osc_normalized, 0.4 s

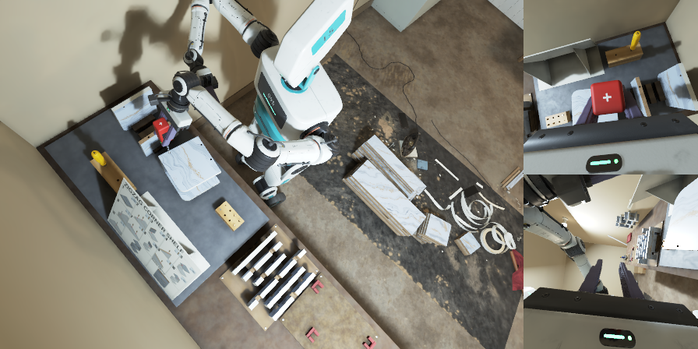R 339 -23 365, 2 100 0, -1 0 -100, 40. L 553 -38 329, 43 7 -90, 17 -99 0, 42. Base. Camera 603 461 1317, -30 -22 -93, -88 44 18

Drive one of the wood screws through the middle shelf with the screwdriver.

[0.000, 0.000, 0.000, 0.000, 0.000, 0.000, 0.38, -0.001, 0.001, -0.017, 0.000, 0.000, 0.000, 0.50, 0.000, 0.000, 0.000]
